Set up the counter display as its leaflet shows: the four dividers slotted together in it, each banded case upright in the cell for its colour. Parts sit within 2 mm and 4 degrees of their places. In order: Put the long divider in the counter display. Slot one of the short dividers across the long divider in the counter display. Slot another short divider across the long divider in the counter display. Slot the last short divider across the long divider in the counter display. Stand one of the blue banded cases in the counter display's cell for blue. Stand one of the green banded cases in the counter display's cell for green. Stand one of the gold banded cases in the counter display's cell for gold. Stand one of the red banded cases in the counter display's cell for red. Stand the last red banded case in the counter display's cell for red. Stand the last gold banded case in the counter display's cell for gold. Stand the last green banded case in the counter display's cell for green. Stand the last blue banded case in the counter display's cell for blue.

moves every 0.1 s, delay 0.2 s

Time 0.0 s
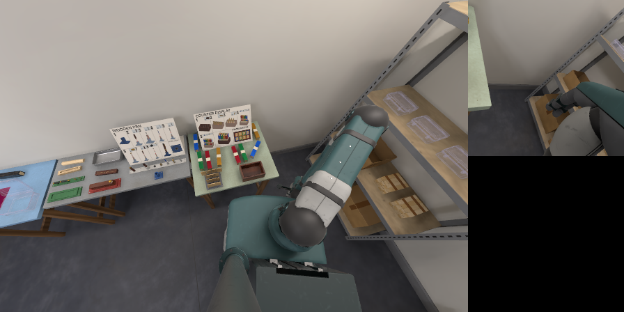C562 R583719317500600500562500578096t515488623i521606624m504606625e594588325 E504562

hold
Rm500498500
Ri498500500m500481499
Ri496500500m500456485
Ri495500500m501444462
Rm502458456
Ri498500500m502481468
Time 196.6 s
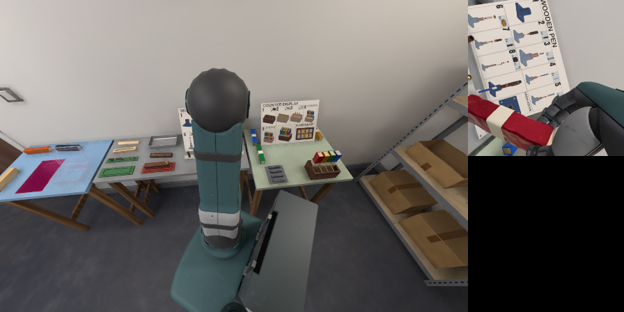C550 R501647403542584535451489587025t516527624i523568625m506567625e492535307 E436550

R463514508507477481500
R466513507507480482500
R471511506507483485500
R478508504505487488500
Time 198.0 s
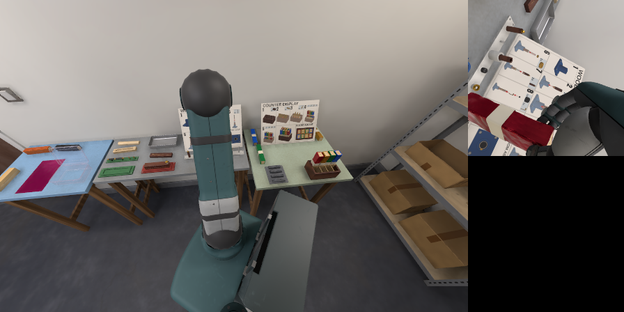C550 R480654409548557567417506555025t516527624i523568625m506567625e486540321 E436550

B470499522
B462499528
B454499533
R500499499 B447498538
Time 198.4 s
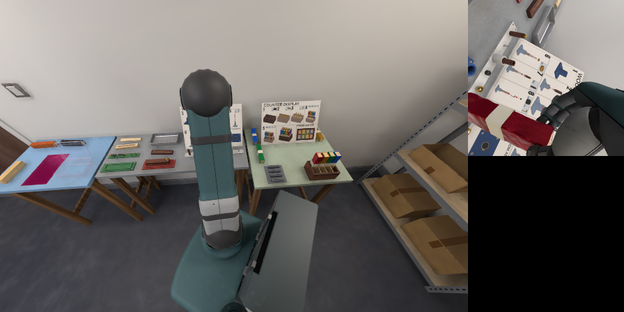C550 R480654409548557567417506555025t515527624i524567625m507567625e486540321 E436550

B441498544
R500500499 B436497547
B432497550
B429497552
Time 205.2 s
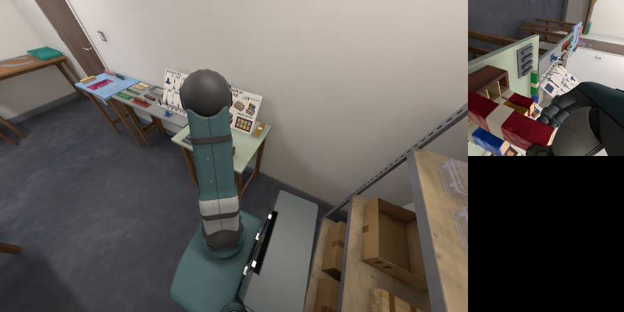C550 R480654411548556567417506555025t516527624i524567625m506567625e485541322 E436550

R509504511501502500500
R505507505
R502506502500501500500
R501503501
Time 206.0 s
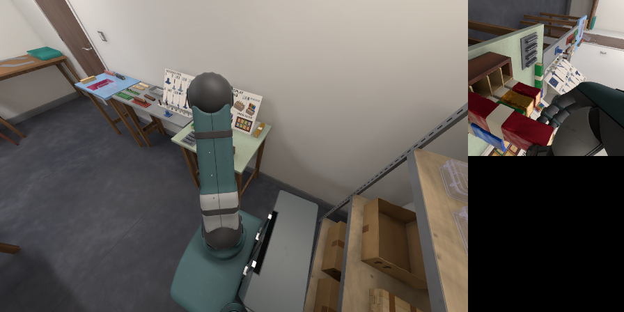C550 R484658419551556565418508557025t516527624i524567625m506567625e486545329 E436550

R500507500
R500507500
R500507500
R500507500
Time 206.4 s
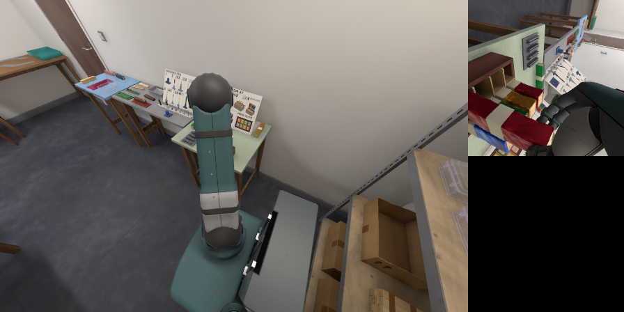C550 R484660419551556565418508557025t516527624i524567625m506567625e486546330 E436550

hold
hold
hold
R499507500t499511498i499494499m500493498
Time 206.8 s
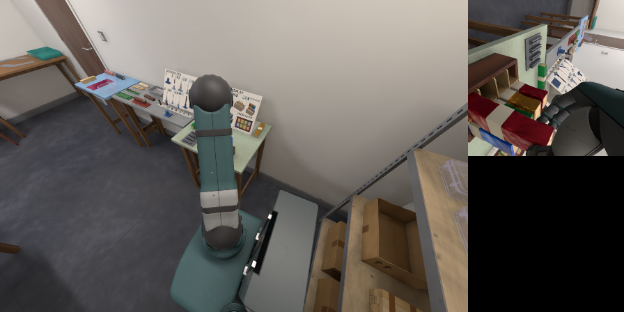C550 R484662419551556565418508557025t516527624i524567625m506567625e486548332 E436550

R499514501t499509498i499496499m500494498
R499518501t499507498m500495498
R500517500t500507498i500497499m499496498
R500517500t500506499i500498500m499496499
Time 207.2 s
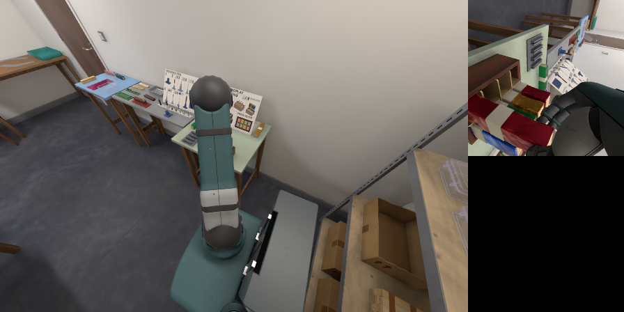C550 R484665419551556565418508557026t515526624i524567625m507567625e486549335 E436550

R499516501
R499515501m500497499
R499512500t500506499
R500507499t501505499
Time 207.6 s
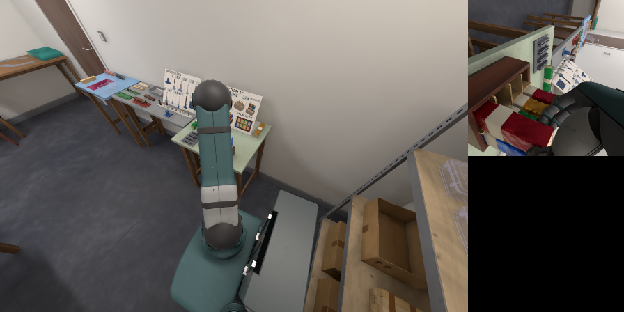C550 R484672419551556565418508557027t515526624i524568625m506567625e485554341 E436550

Ri500498499
R500500500
hold
Rt500504499i500499500m500498499
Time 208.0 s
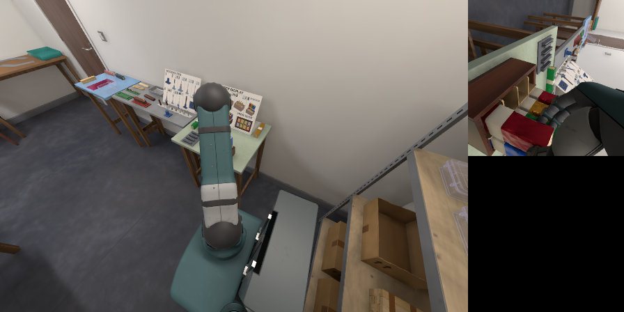C550 R484676419551556565418508557027t515525624i524567625m506567625e485557343 E436550

Rt500501500m500499500
Rt500499500i500501500m500501500
Rt500497500i500503500m500503500
Rt500495500i500505500m500505500
Rt500491500i500509500m500509500
Rt500493500
Rt500496500
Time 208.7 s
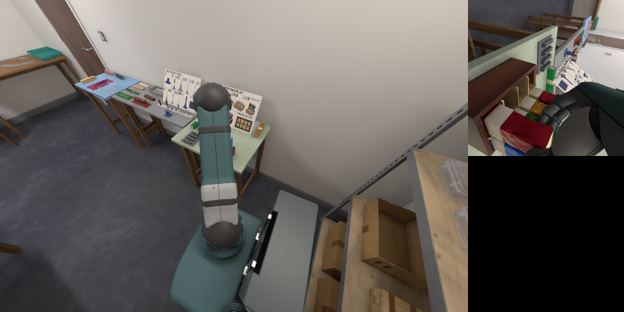C550 R484676419551556565418508557038t515520625i524573625m506573625e485557343 E436550

hold
hold
R499498500
R498489497500499500500
R497480494
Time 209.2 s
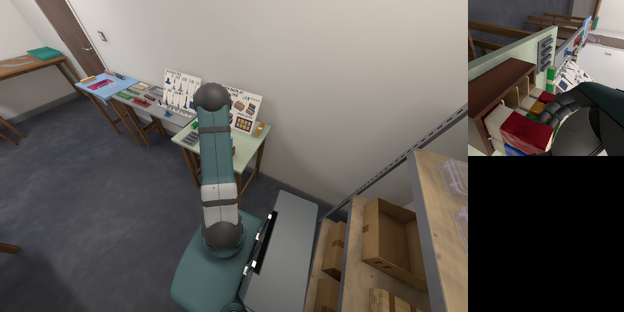C550 R484675419551556565418508557047t515516625i524578625m506578625e485557343 E436550

R495474490500498500500
R494474487
R497480483498502505500
R505486484497508511500
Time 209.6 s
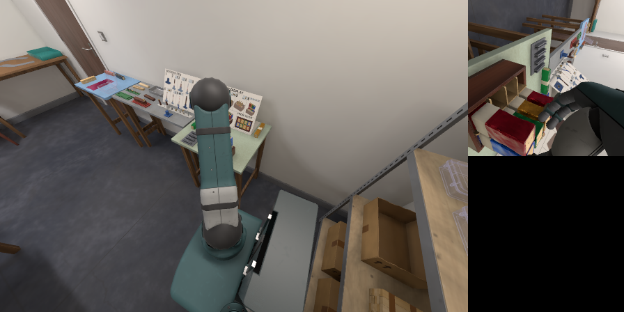C550 R482666416550556566417508555047t515516625i524578625m506578625e485549334 E436550

R519492496495515516500
R532496510494520519500
R539498517494523520500
R541498518495523520500
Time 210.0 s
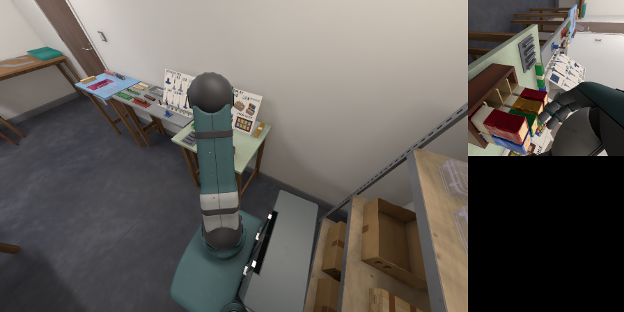C550 R488662413548570553429496570047t515516625i524578625m506578625e488545329 E436550

R541498518496524520500
R541498517497524520500
R542498517498524520500
R542499517498524520500
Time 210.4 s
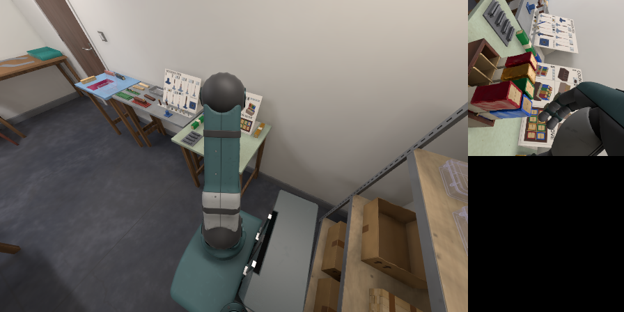C550 R504662420539586533459484590047t515516625i524578625m506578625e495546330 E436550

R543499517498524520500
R543500516499524519500
R543503516500524519500
R542506516501524519500
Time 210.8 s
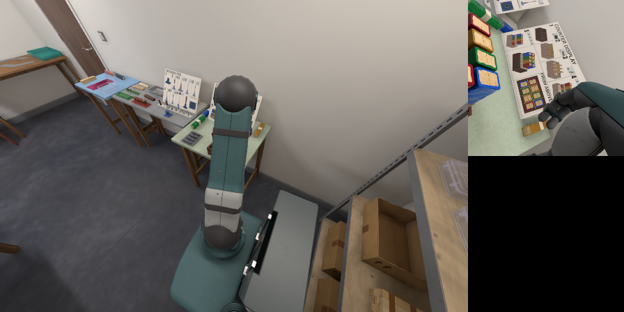C550 R521663426522596520498480598047t515516625i524578625m506578625e502549333 E436550

R542510515501524519500
R543513515501524518500
R543516514502524518500
R542518514503524517500
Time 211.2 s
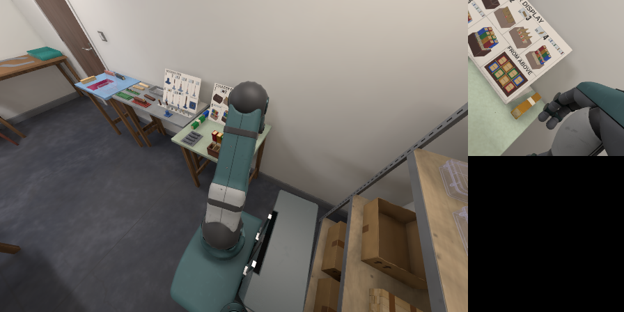C550 R535666432503599516532484593047t515516625i524578625m506578625e508553337 E436550

R542519514503524517500
R542520514503524517500
R542521514503524517500
R543521513503524516500
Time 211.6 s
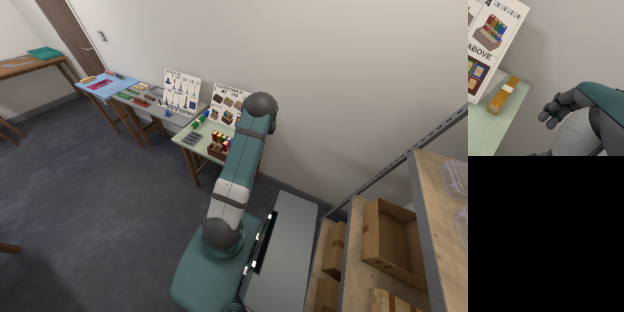C550 R553674440482596522569496572047t515516625i524578625m506578625e519566345 E436550

R543521513504525516500
R542520513504525516500
R539519512503523514500
R534517511503519512500
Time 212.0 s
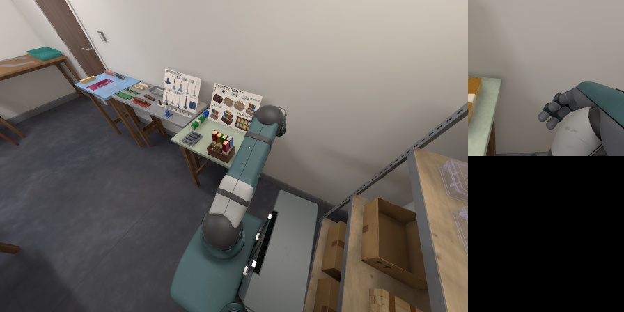C550 R570683446470589535589513544047t515516625i524578625m506578625e528580350 E436550

R526513508503515509500
R518508505502510506500
R510504502501505503500
R504501500501502501500
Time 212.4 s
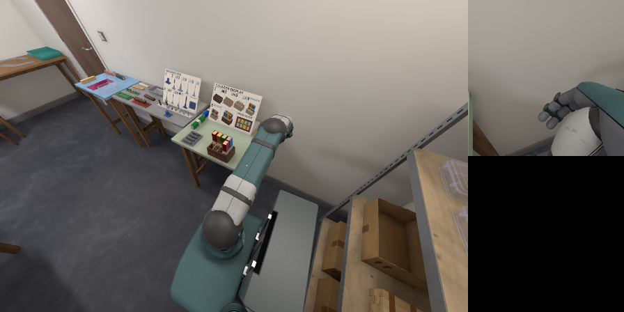C550 R579688450467583544594524525047t515516625i524578625m506578625e532591352 E436550

hold
hold
hold
B506500498
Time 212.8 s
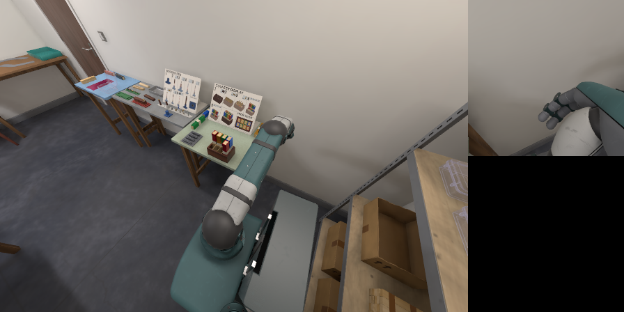C550 R581689451467582546594526522047t515516625i524578625m506578625e533593353 E436550

B516500496
B529500492
B540500490
R499500500 B550499487
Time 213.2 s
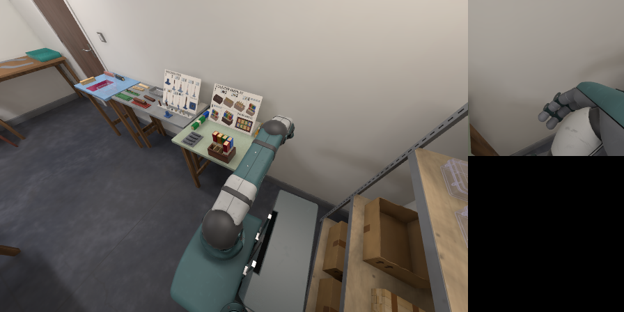C550 R581689451467582546594526522047t515516625i524578625m506578625e533593352 E436550

B557499484
B563499483
B567499483
B570499482
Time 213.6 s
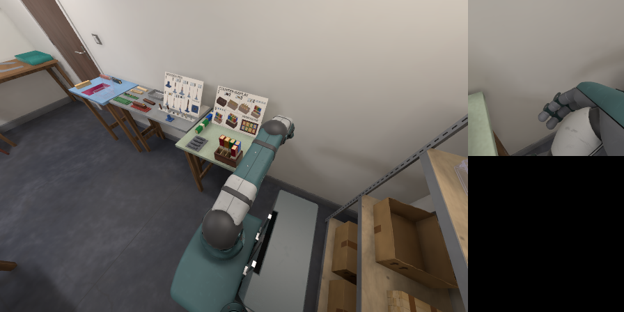C550 R581689451467582546594526522047t515516625i524578625m506578625e533593353 E436550

B569499482
B565499483
B559499483
B552499486
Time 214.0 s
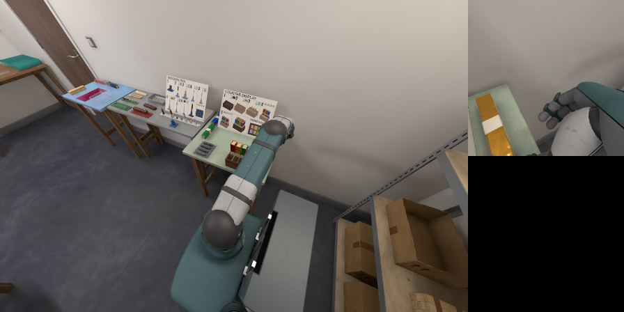C550 R581689450467582546594525522047t515516625i524578625m506578625e536593351 E436550

B543499489
B533500492
B521500496
B510500497
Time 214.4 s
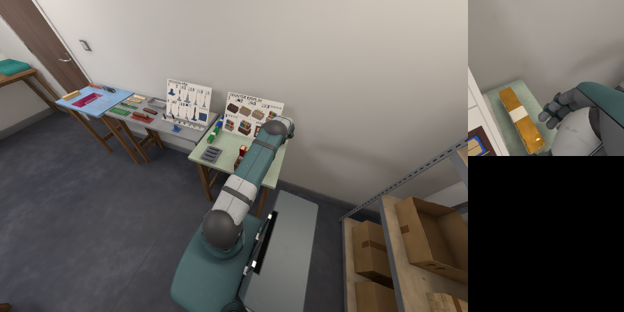C550 R582689450467583546594525522047t515516625i524578625m506578625e534593352 E436550

B507500494
B515500486
B528499476
R498500501 B539499467
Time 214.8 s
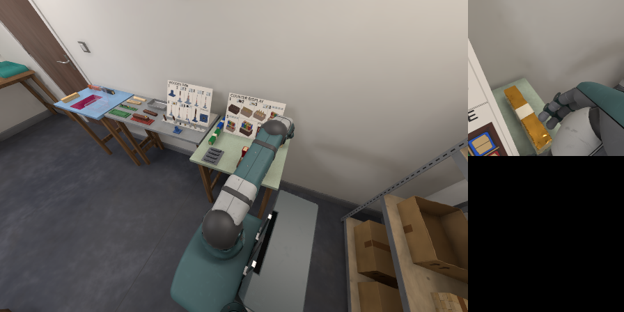C550 R581689451467582546594526522047t515516625i524578625m506578625e532593353 E436550

B549498460
R501500499500500500500 B557497453
R500500500 B563497447
B567497446
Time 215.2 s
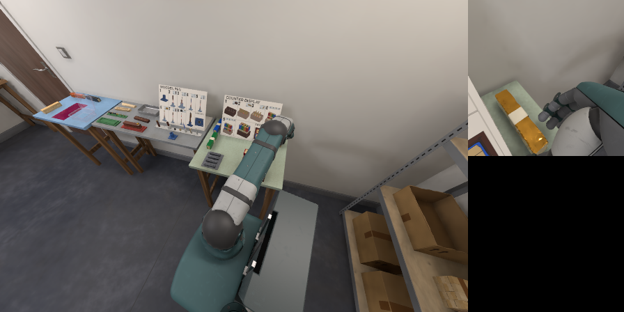C550 R581689450467582546594526522047t515516625i524578625m506578625e533593353 E436550

B569496444
B569496443
B566497446
R500500500 B560497452
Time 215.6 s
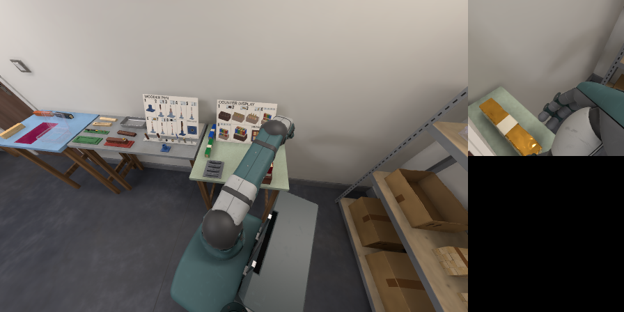C550 R582689450467582546594525522047t515516625i524578625m506578625e535593352 E436550

B553498455
B545498463
R500500500 B535499472
R500500500 B523499481
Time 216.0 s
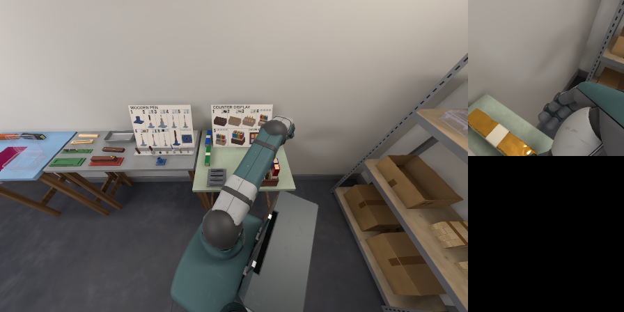C550 R582689450467583546594525522047t515516625i524578625m506578625e535593352 E436550

B511499492
R500500500
R500500500
hold
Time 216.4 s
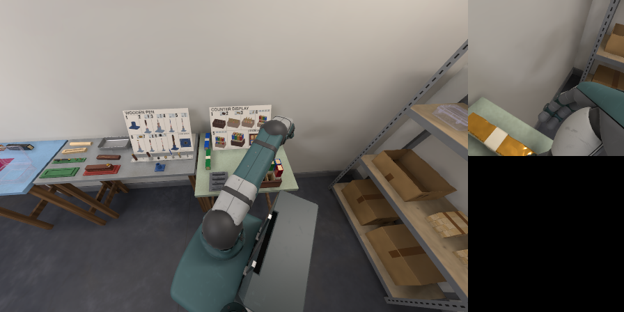C550 R582689450467582546594525522047t515516625i524578625m506578625e534593352 E436550

hold
R496507500 B500500500
R493514500500499500500
R492516500
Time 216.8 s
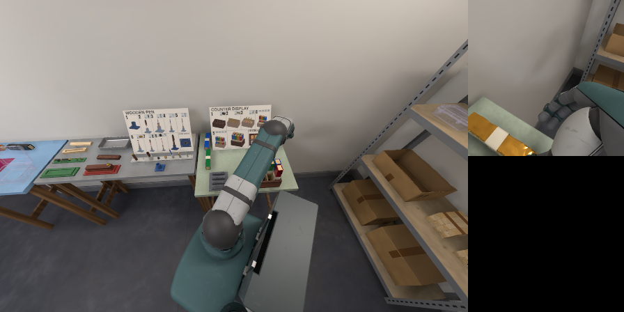C550 R581690451467582546594526522047t515516625i524578625m506578625e533593353 E436550

R494512500500499500500
R496507499
hold
hold
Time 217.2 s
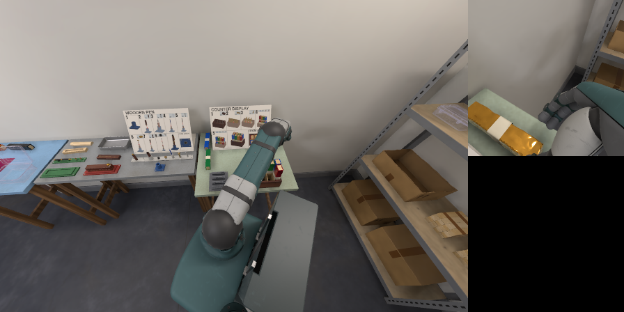C550 R578695450466582545594526524047t515516625i524578625m506578625e532596354 E436550

R500500500
R500502500
R499509502498500501500
R498517505496499502500
R497522506496499502500
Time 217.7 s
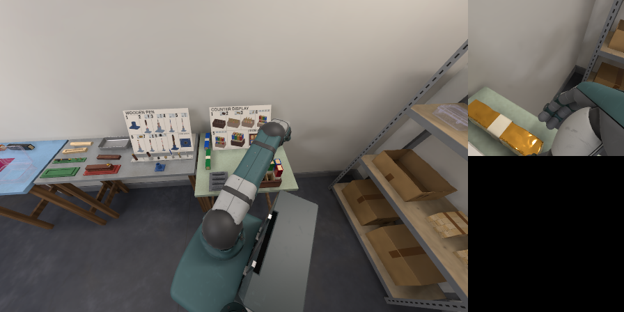C550 R578696450466583545594526524047t515516625i524578625m506578625e532596354 E436550

R497522505
R497518504
R498514503
R499508502
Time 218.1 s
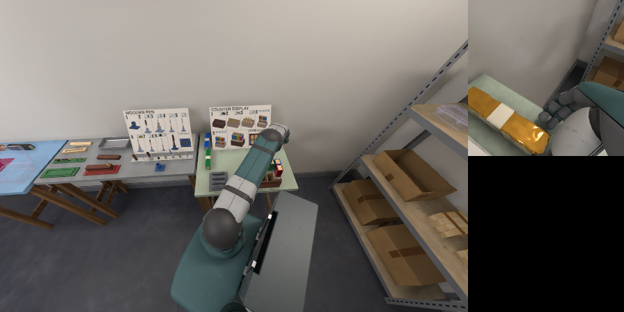C550 R577705453463583541593529523047t515516625i524578625m506578625e532607356 E436550

R499504500500500500500
hold
hold
Rt500507500i500495501m500496501
hold
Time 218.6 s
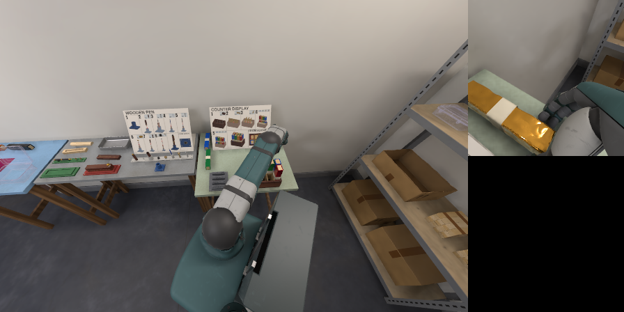C550 R576707453463583541593529524047t515516625i524578625m506578625e532609357 E436550

Ri500495500m500495500
Rt500505500i500493500m500494500
Rt500504500i500493500m500494500
Rt500504500m500495500
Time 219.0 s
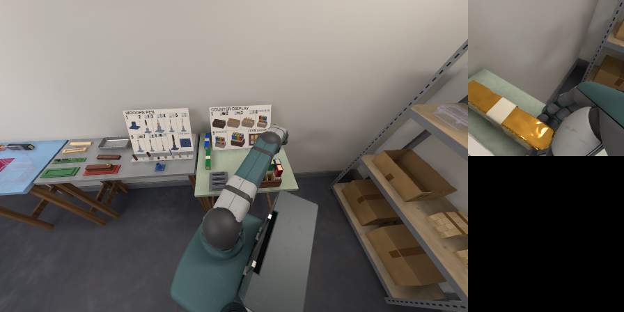C550 R576707453463583541593529524034t515523625i524572626m506572625e532609356 E436550

R500498500t500501499i499498499m500499499
R500490500t501508498i499496498m500497498
R500480500t501515497i499493498m500494498
R500466500t501518496i499491498m500493498
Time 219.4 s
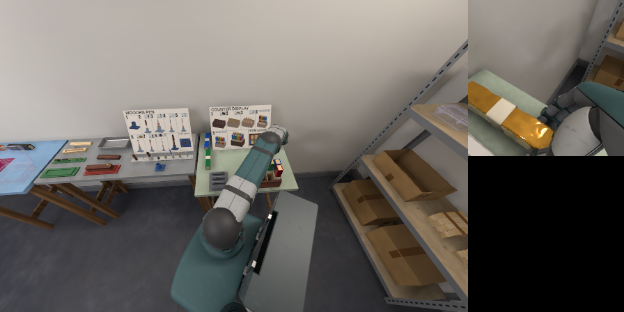C550 R576707453463583541593529524031t515523625i524569626m506569625e532609356 E436550

R500455498
R500446493i499490498m499491497
R500441487500501500500t501515496
R500437482
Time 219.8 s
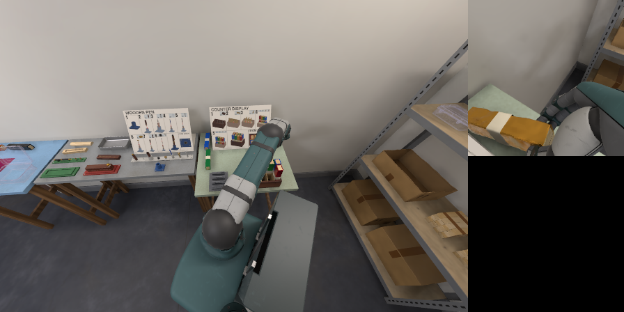C550 R577689452464583541593529523026t515527624i524567625m506569625e531594354 E436550

R500436479499501500500
R498436478499500499500
R493439477499497498500
R479448477498489493500
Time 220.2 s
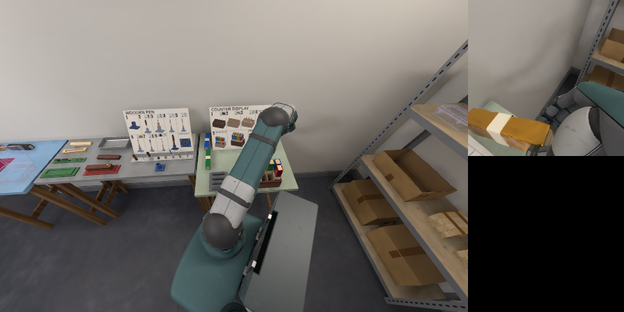C550 R577663444465584542593528522025t515527624i524567625m506568625e528572345 E436550

R466461478497481489500
R457478482496475486500
R454491486496473485500
R452498488496472484500
